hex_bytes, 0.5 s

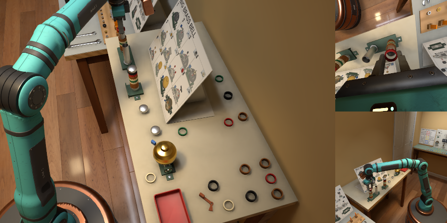R -197 817 1024, 0 100 0, -19 0 98, 34. Camera 959, 0 81 58, 100 0 0

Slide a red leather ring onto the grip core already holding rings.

8077FC97B800800800C82
